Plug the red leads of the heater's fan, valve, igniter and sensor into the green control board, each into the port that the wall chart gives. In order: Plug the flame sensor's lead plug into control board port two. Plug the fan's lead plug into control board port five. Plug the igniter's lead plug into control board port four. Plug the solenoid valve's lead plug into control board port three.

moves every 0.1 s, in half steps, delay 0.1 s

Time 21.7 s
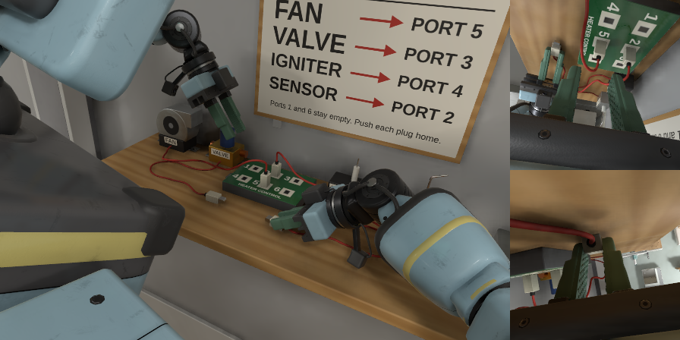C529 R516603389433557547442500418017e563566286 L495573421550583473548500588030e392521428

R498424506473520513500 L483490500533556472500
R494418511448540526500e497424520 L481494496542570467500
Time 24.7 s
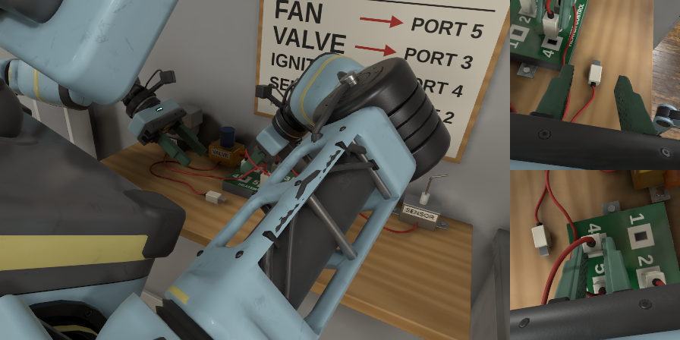C529 R502594421450582527547500588017e532529330 L476585414574557464456500410044e358556430

R496514502
R499514502
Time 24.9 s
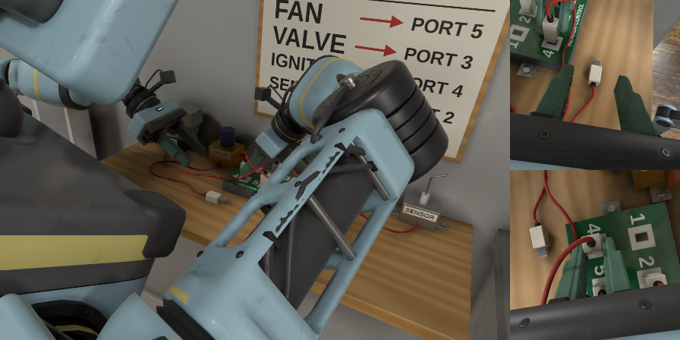C529 R501595421450582527547500588017e532530331 L476585414574557464456500410044e358556430

R502512501
hold
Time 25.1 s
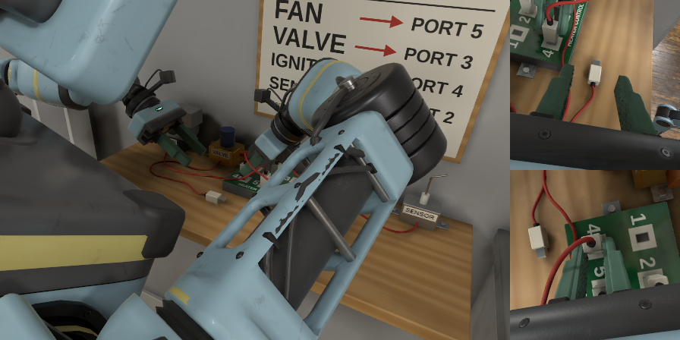C529 R501596421449582527547500588017e532531331 L476585414574557464456500410044e358556430

hold
hold
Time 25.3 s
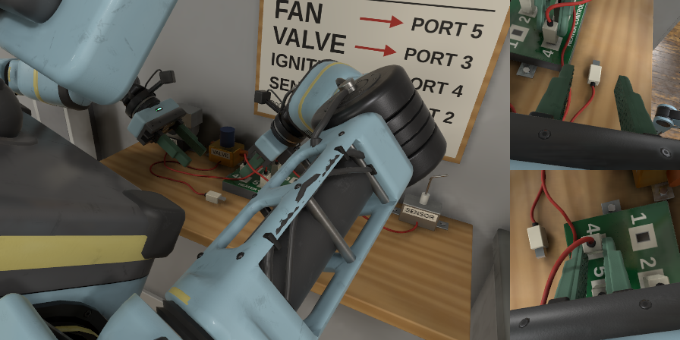C529 R501596421449582527547500588017e532531331 L476585414574557464456500410044e358556430

R500514500
R500522500
R502530501
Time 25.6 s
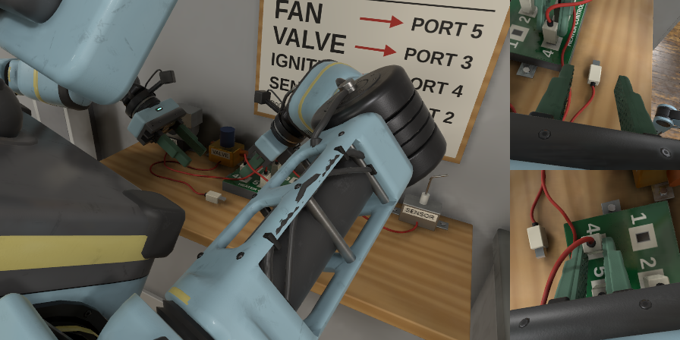C529 R501597421449582528547500588017e532531331 L476585414574557464456500410044e358556430

R502536501
hold
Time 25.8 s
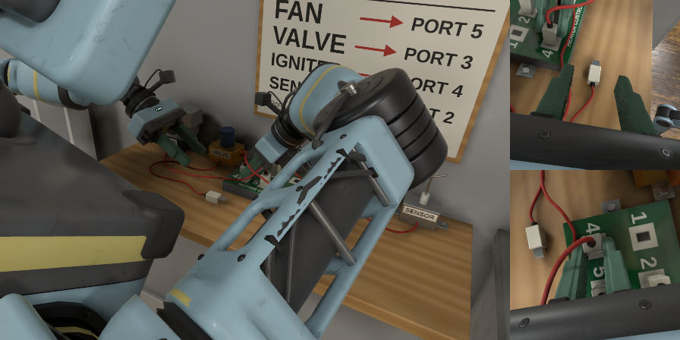C529 R501598421449581528547500588017e532532331 L476584414574557464456500410044e358556430

hold
R501518498
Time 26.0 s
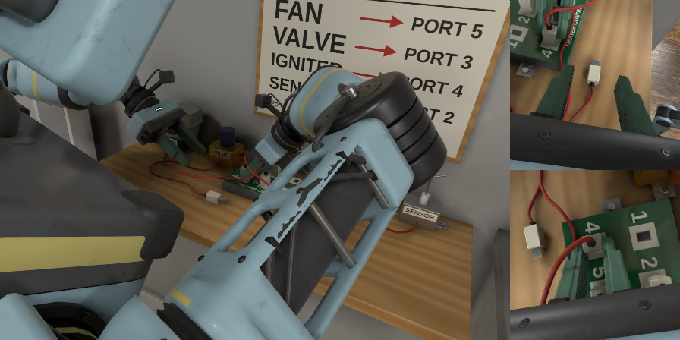C529 R501598421449581528547499588017e532533331 L476584414574557464456500410044e358556430

R501510498
R500502500
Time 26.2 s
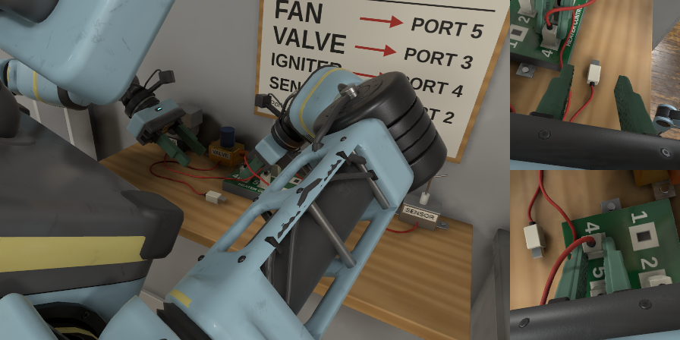C529 R501598421449581528547499588017e533532331 L476585414574557464456500410044e358556430

R500498500
R500496500
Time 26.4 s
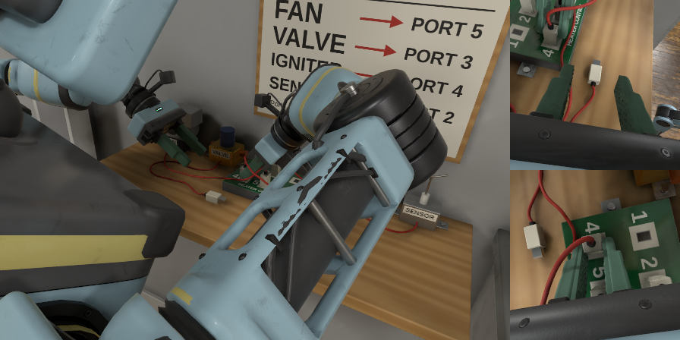C529 R501598421449582527547500588017e532532331 L476585414574557464456500410044e358556430

hold
hold
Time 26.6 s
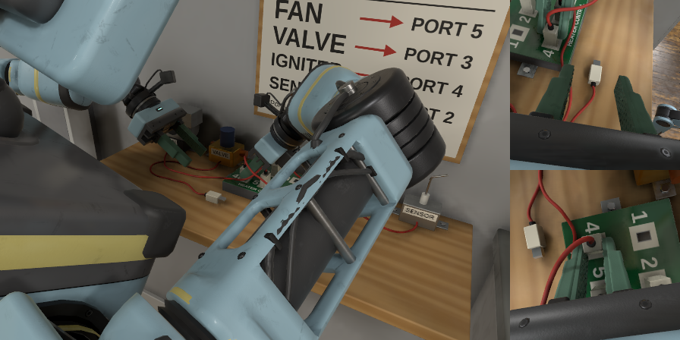C529 R501598421450582527547500588017e532532331 L476585415574557464456500410044e358556430

R501496498500502500513
hold
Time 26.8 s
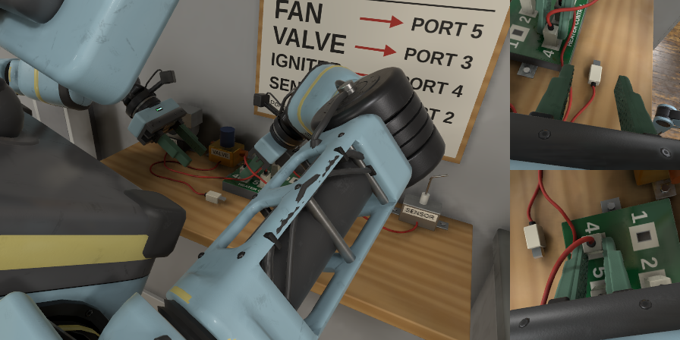C529 R501598421450582527547500588017e532532331 L476585415574557464456500410044e358556430

R501500498500500500500
hold
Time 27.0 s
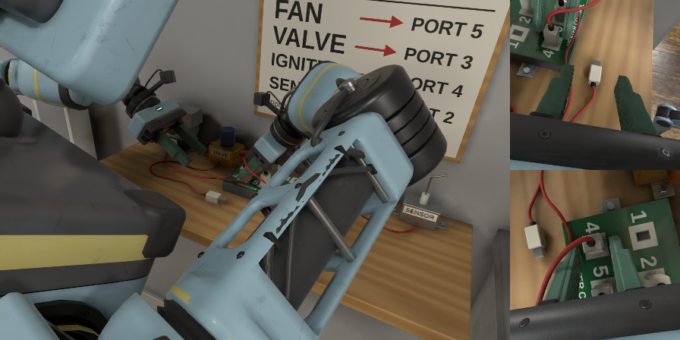C529 R501597421450582527548500588030e532531331 L476585414574557464456500410044e358556430

R504494498 L508502496
R512482491e504482488 L525502486
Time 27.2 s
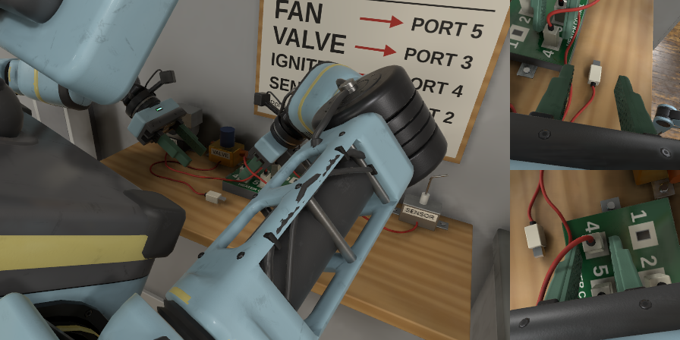C529 R501597421450582527548500588030e532531331 L476585414574557464456500410044e358556430

R523460482e509470482 L539508477
R536438472 L547518473
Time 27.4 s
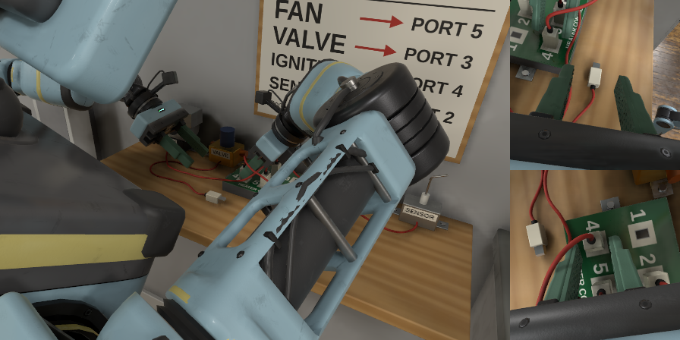C529 R502595420450582527548500588030e532530330 L478585413574557464456500410044e361555431

R542428467 L541526478
R539428467e527476460 L525526486
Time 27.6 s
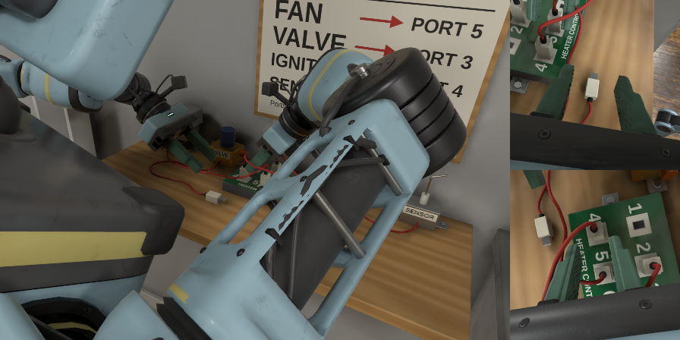C529 R506589417450582527548500588030e534525327 L483587410574557464456500410044e366555433

R532442474 L510520493
R523456482 L502510497
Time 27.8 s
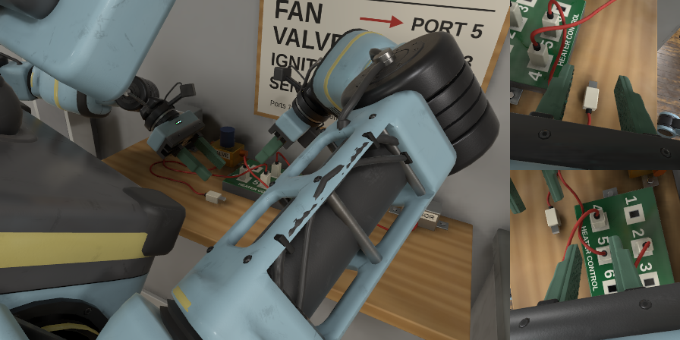C529 R511581414450582528548500588030e537522322 L487590409574557464456500410044e369556434

R513472490
R506488495
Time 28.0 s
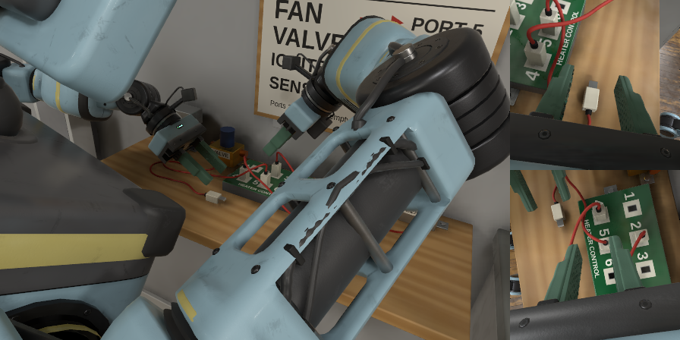C529 R513576412450582527548500588030e538521320 L487591408574557464457500410044e369556434

hold
hold
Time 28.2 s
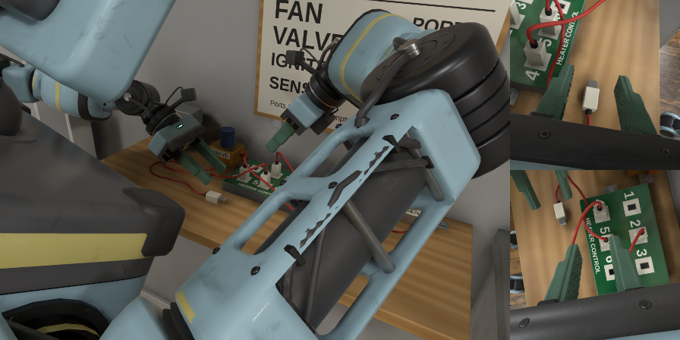C529 R514575411450582527548500588030e538520319 L487591408574557464457500410044e369556434

hold
hold
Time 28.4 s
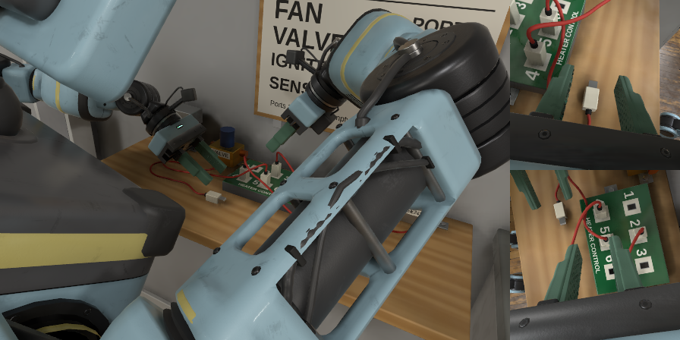C529 R514574411450582527548500588030e538520319 L487591408574557464457500410044e369556434

L500516497500500500489
L498534496
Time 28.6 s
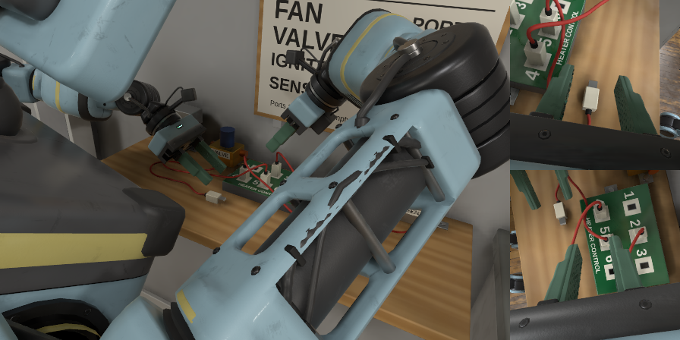C529 R514575411450582527548500588030e538520319 L487591408574557465457500410044e369557434

L498544496
L498544496
